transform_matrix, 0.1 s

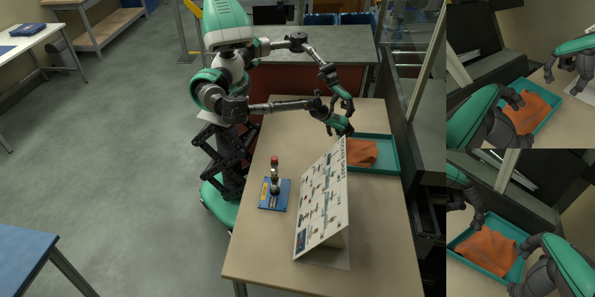R 596 -112 1016, 7 17 -98, 98 19 11, 49, tips 15 15 124, 23 79 126, 6 79 125, -10 40 66, -21 39 60. L 573 20 1020, 0 -45 -89, -97 22 -11, 50, tips 15 -15 124, 24 -79 126, 6 -80 125, -10 -40 66, -21 -39 59. Base. Camera 691 -1237 1922, -39 64 -66, 90 43 -12
right matrix: -0.201 0.977 0.073 0.596 0.967 0.187 0.171 -0.112 0.153 0.105 -0.983 1.016; gripper: 0.049; thumb: 0.015 0.015 0.124; index: 0.023 0.079 0.126; middle: 0.006 0.079 0.125; ring: -0.010 0.040 0.066; little: -0.021 0.039 0.060
left matrix: -0.250 -0.968 -0.001 0.573 -0.863 0.224 -0.452 0.020 0.438 -0.113 -0.892 1.020; gripper: 0.050; thumb: 0.015 -0.015 0.124; index: 0.024 -0.079 0.126; middle: 0.006 -0.080 0.125; ring: -0.010 -0.040 0.066; little: -0.021 -0.039 0.059
base: 0.000 0.000 0.000

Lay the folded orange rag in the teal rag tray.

right matrix: -0.213 0.972 0.094 0.583 0.964 0.194 0.180 -0.119 0.156 0.129 -0.979 1.046; little: -0.021 0.040 0.060
left matrix: -0.261 -0.965 0.020 0.558 -0.858 0.222 -0.462 0.022 0.442 -0.138 -0.887 1.050; thumb: 0.015 -0.014 0.124; index: 0.024 -0.080 0.126; ring: -0.010 -0.041 0.065
